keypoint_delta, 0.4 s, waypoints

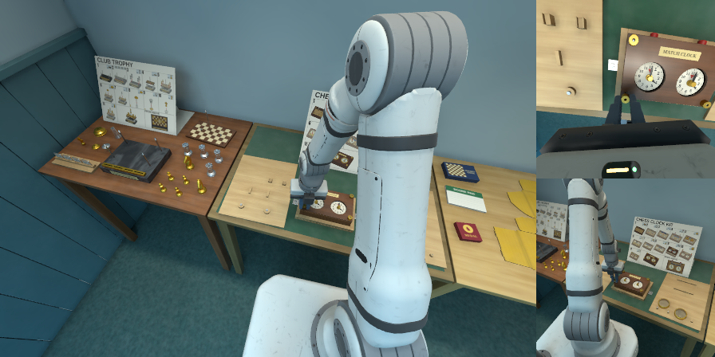R 126 688 417, 1 100 1, 100 -1 -6, 14. Base. Camera 764, 0 79 61, 100 0 0

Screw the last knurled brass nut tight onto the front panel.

R500503502505500498495500498
